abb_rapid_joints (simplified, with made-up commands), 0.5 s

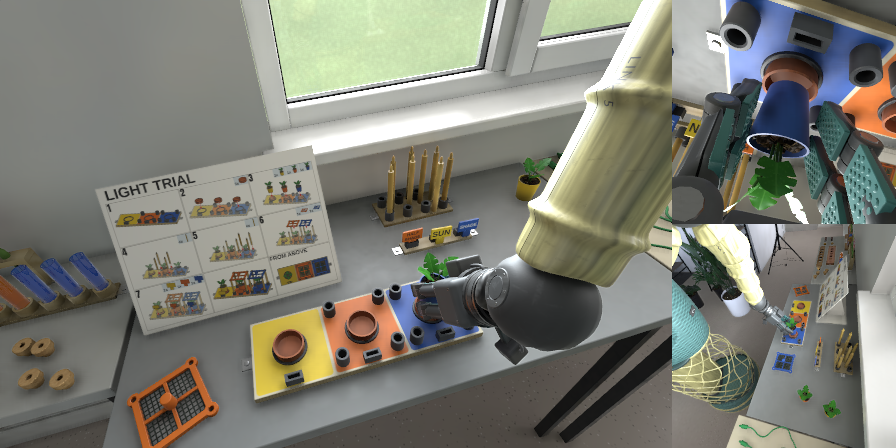R joints 127 5 30 127 -120 -56 152, 652 -89 80, 56 -27 -78, 44 90 0, 46. Torso joints 598. Base. Camera 491 210 517, 61 -44 -66, -64 -77 -8
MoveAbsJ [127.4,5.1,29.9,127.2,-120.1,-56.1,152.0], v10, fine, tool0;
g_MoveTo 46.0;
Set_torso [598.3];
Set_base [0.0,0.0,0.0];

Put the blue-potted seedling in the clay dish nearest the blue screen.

MoveAbsJ [125.3,4.5,29.3,126.6,-122.3,-57.2,154.0], v40, fine, tool0;
g_MoveTo 44.8;
